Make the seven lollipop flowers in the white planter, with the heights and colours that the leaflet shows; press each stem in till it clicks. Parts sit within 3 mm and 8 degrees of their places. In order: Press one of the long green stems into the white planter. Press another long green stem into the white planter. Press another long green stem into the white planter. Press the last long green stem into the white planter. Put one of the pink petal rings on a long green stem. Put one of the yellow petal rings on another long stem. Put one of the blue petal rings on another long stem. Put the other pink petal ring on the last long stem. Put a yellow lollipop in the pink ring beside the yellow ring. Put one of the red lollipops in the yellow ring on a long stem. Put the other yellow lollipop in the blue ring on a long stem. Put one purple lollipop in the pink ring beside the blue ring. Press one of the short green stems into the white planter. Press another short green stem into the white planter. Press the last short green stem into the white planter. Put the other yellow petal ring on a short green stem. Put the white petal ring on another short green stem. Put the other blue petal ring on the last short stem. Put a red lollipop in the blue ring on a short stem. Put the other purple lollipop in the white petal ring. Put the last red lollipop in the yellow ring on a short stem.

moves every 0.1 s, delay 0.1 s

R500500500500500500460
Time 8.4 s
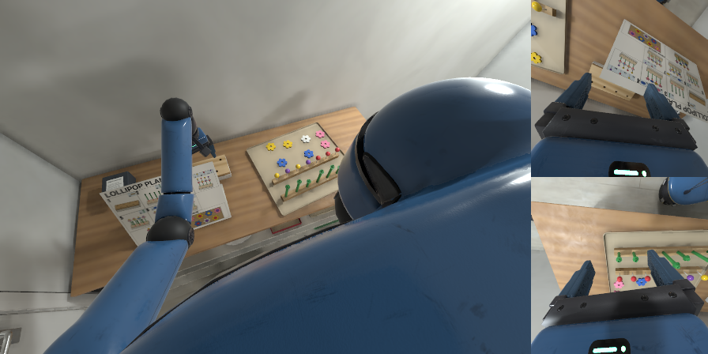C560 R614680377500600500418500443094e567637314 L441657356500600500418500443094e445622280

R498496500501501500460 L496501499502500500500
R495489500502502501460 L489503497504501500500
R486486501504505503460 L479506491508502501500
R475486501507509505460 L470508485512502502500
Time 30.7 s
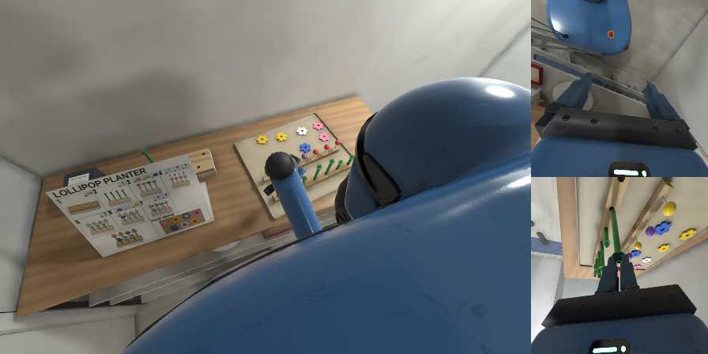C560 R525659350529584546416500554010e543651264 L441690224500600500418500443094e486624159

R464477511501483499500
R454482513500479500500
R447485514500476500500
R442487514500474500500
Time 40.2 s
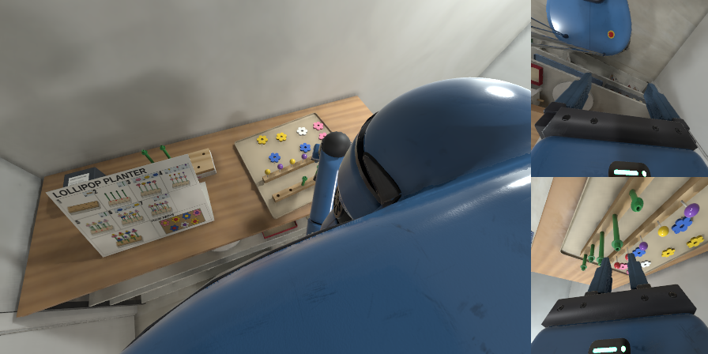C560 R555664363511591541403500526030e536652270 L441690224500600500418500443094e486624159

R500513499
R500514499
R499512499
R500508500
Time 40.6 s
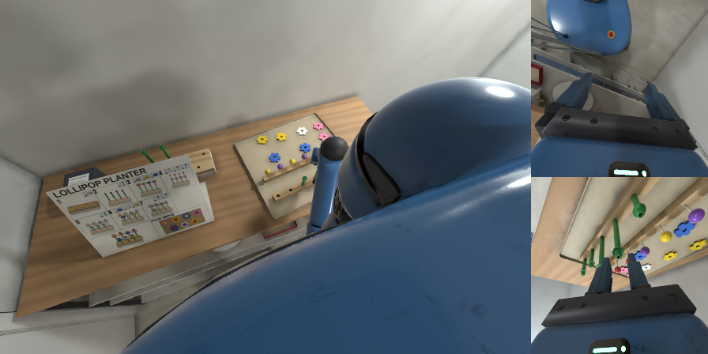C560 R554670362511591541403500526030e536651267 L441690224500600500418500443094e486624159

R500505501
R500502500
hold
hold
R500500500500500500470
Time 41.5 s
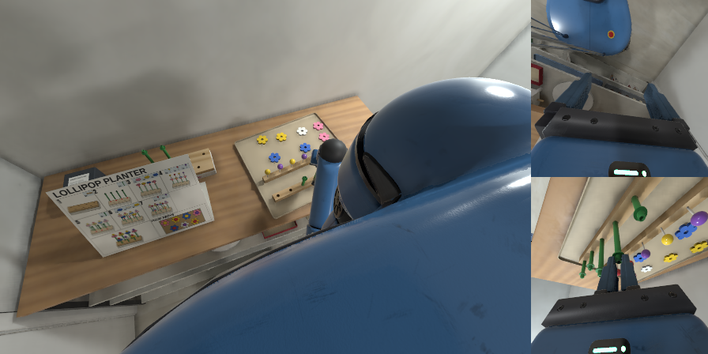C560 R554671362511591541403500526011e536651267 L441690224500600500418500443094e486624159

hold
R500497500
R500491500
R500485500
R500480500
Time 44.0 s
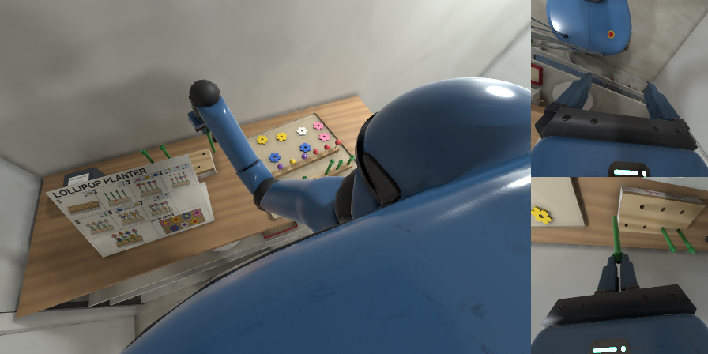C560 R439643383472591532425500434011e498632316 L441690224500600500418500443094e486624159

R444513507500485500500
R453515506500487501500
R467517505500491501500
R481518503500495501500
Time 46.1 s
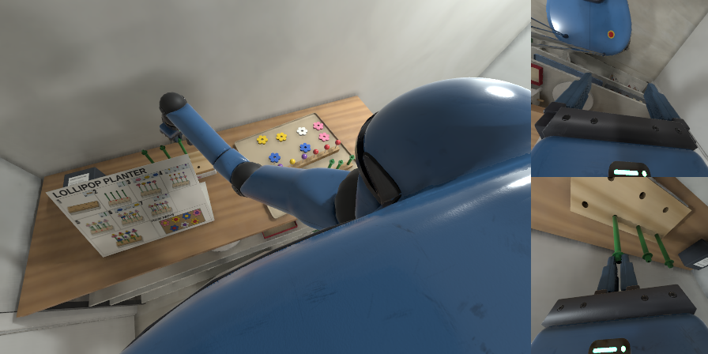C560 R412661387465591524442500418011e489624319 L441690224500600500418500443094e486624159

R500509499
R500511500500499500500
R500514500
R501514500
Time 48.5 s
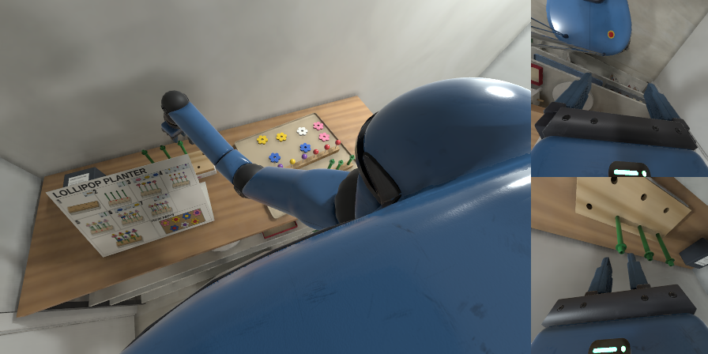C560 R418656386466590526439500421030e494628317 L441690224500600500418500443094e486624159

R559487497500513500500
R564491495500514500500
R566494493500515500500
R567497492500516500500
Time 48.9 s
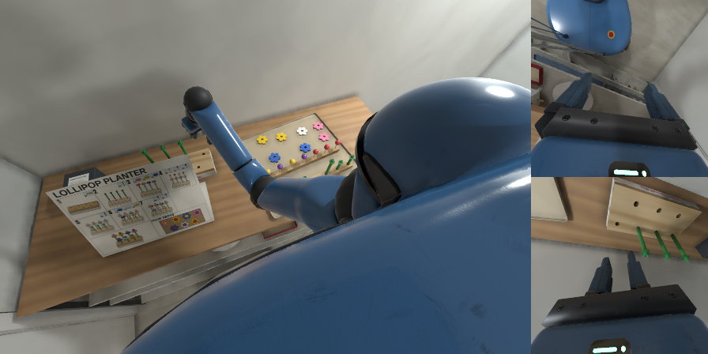C560 R443650384471590533425500434030e507638311 L441690224500600500418500443094e486624159

R567499491500516500500
R567500490500516499500
R567501489500516499500
R566502490500516500500
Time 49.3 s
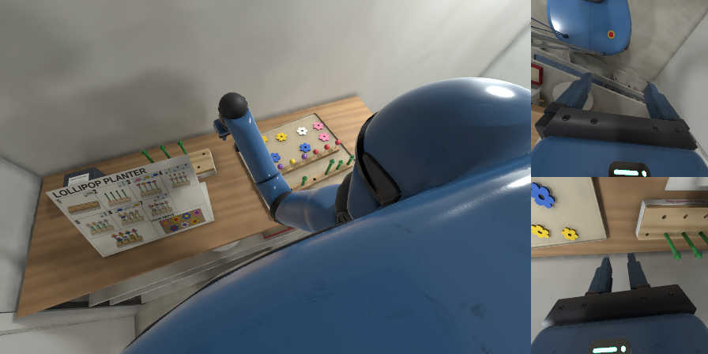C560 R473649380480590539411500454030e520646302 L441690224500600500418500443094e486624159

R567502491500515500500
R567502491500515499500
R567501491501516499500
R568501492501516499500
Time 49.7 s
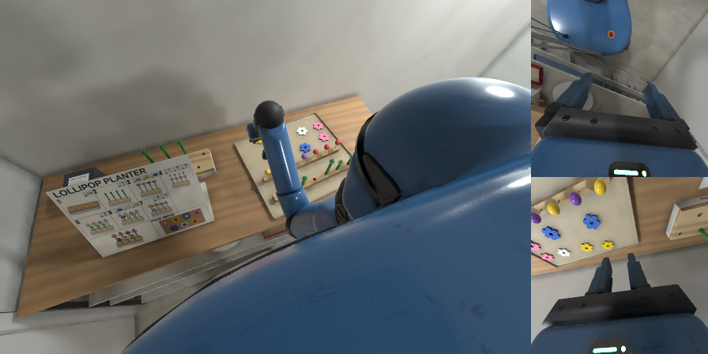C560 R501650376488589543403499475030e531650292 L441690224500600500418500443094e486624159

R568502493501516499500
R568503494500515499500
R568505494500515499500
R567506494501515500500
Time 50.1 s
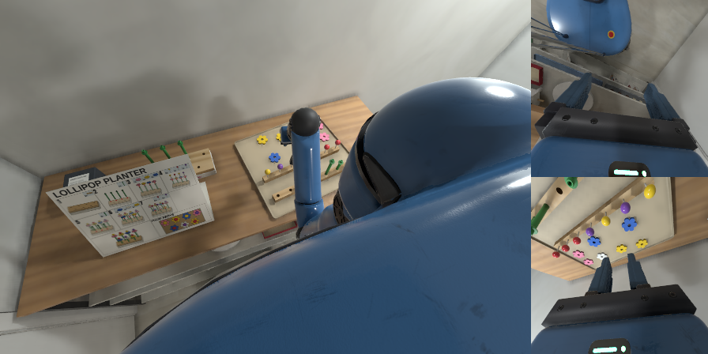C560 R531651373499589546400499498030e537651285 L441690224500600500418500443094e486624159

R565509494501514499500
R561512495500513499500
R552515496500512499500
R541518497500509499500
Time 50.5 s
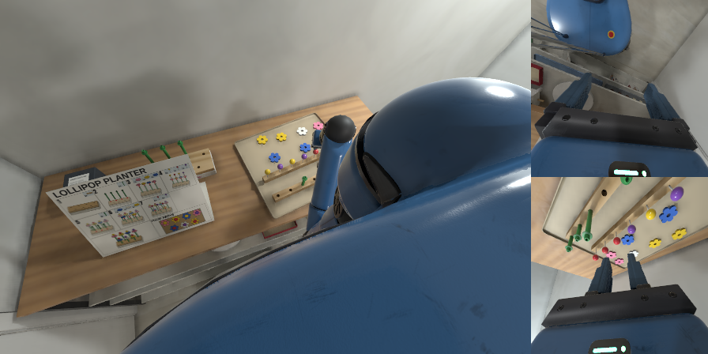C560 R558655370508589545402499518030e539651281 L441690224500600500418500443094e486624159

R527519498500506499500
R515517499
R506513499500502499500
R502508500
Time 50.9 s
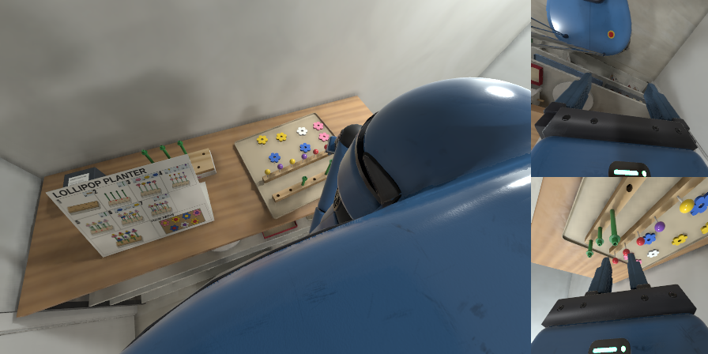C560 R568663369511589545403500525030e538652278 L441690224500600500418500443094e486624159

R500504500
hold
hold
R500500500
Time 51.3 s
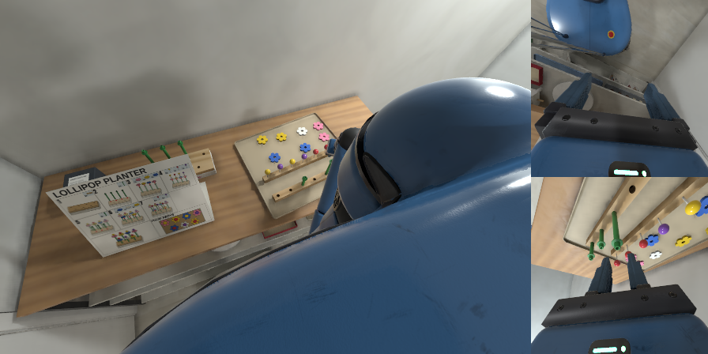C560 R568664369512589545403500526030e538652277 L441690224500600500418500443094e486624159

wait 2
R499507499
R499513499
R500514499
R500512500
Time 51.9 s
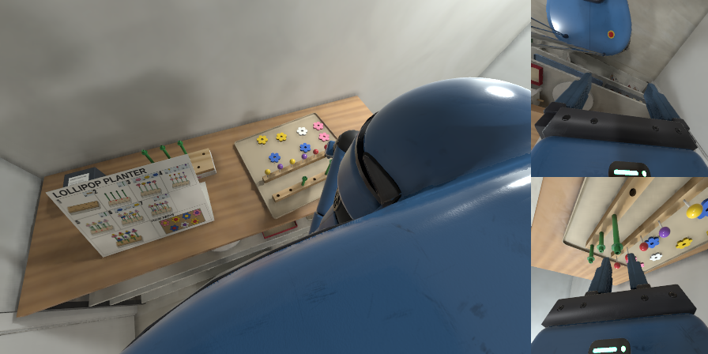C560 R568667369512589545403500526030e537652275 L441690224500600500418500443094e486624159

R500508500
R500504500
R500502500
hold
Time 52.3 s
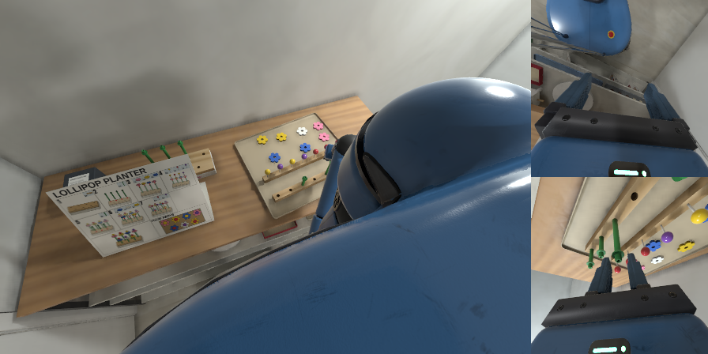C560 R568671369512589545403500526030e537652274 L441690224500600500418500443094e486624159

hold
hold
R500499500500500500470
hold
R500500500
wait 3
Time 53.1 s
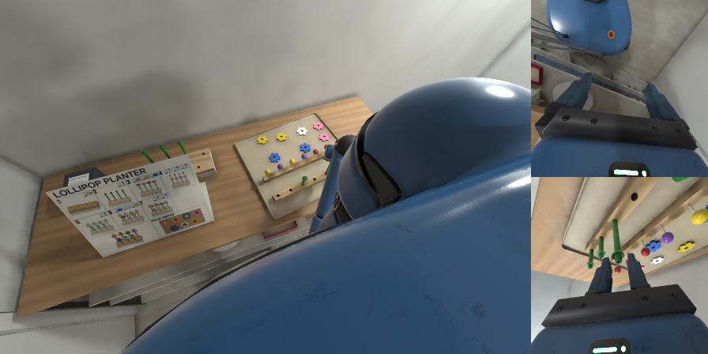C560 R568671369512589545403500526030e537652274 L441690224500600500418500443094e486624159

hold
hold
hold
hold
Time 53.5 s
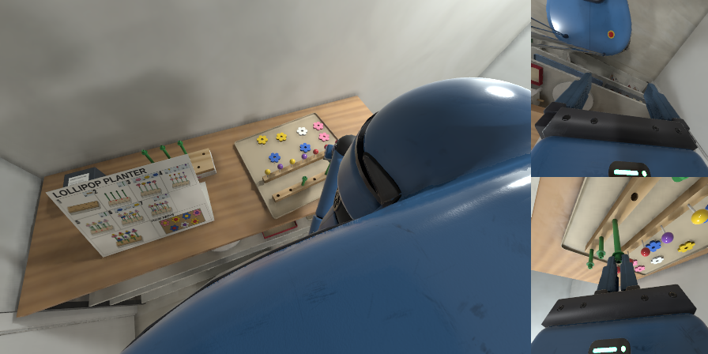C560 R568671369512589545403500526011e537652274 L441690224500600500418500443094e486624159

R500497500
R500492500
R500485500
R500480500
R495476501500499500500
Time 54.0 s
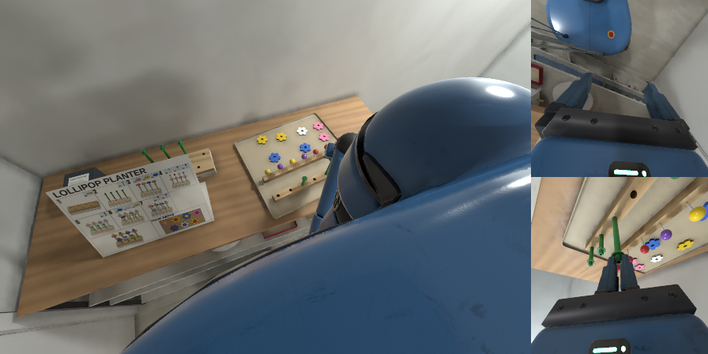C560 R568666369512589545403500526011e538652276 L441690224500600500418500443094e486624159

R487472502500497500500
R474471504501494500500
R458472506502492500500
R446476508502490500500
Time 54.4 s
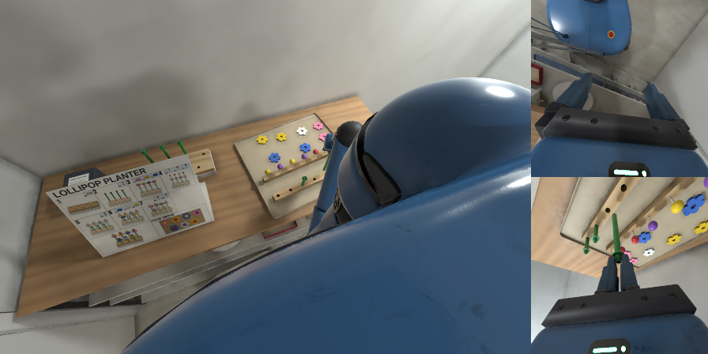C560 R559655370510588547402500520011e538651282 L441690224500600500418500443094e486624159

R440480509502488500500
R437484510501487500500
R435489511501486501500
R434492512501486501500
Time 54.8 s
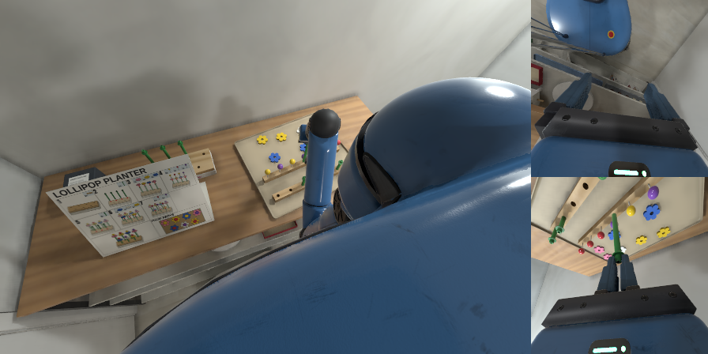C560 R533646374502587550400501502011e535651288 L441690224500600500418500443094e486624159

R434495512500486501500
R434496512499486501500
R434496513499485501500
R434496513499485500500
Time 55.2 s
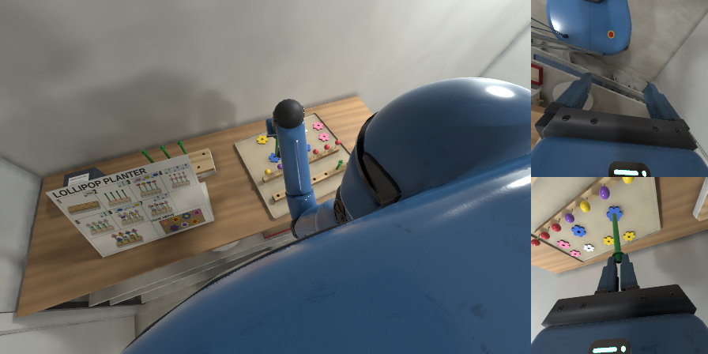C560 R504644379491587549402500482011e528648298 L441690224500600500418500443094e486624159

R434496513499485500500
R434497512499484500500
R435498512499484500500
R434499512499484500500
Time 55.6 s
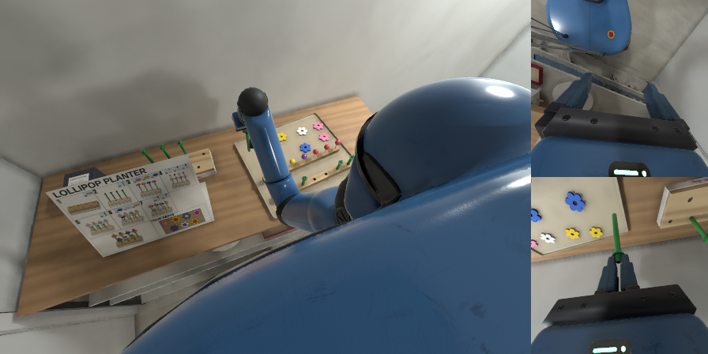C560 R476643385481588544408501460011e516642308 L441690224500600500418500443094e486624158

R434501512499484500500
R436505512499485501500
R438509511500486501500
R445513509500488500500
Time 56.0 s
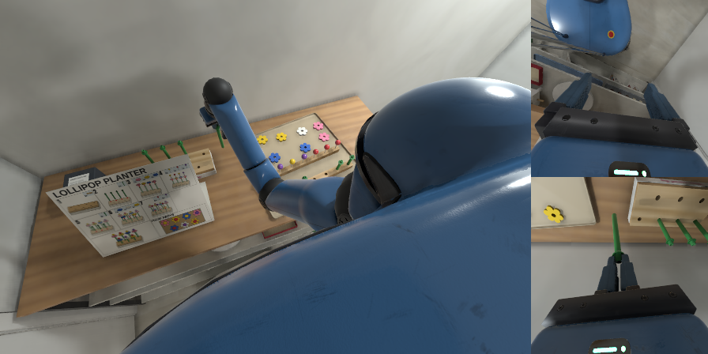C560 R447644390472589537420500440011e504634316 L441690224500600500418500443094e486624159

R455515507500490500500
R468517505500493501500
R482517504500496501500
R492515503501498501500
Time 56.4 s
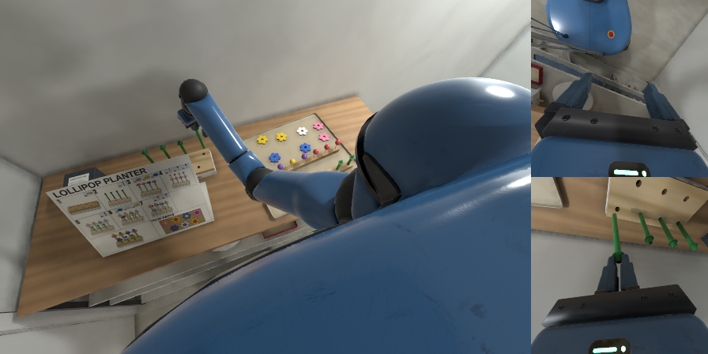C560 R431650392468589533428500431011e498630318 L441690224500600500418500443094e486624158

R497511501
R500508500
R501506500
R501504500
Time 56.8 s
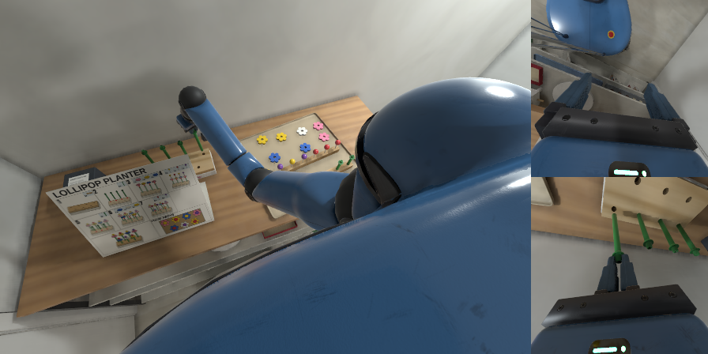C560 R428655393467588533429500429011e498630318 L441690224500600500418500443094e486624159

R500502500
R500501500
hold
hold
